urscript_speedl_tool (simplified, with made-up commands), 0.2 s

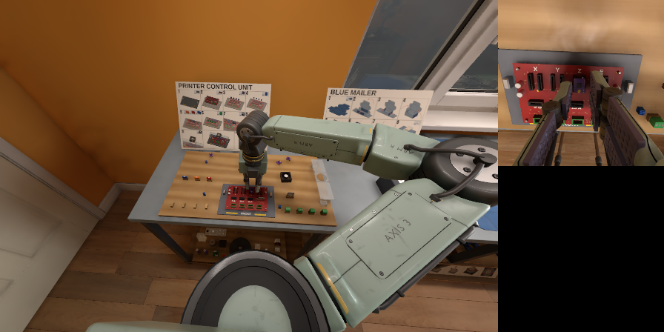R 12 497 356, 0 100 0, 100 0 -3, 21. Base. Head 4 48. Camera 568, 0 74 67, 100 0 0

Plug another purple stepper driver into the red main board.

speedl(in_tool([0.084, 0.077, -0.037, 0.00, 0.01, -1.22]), a=5)
rq_move(194)
set_base([0.000, 0.000, 0.00])
set_head([0.00, 0.00])
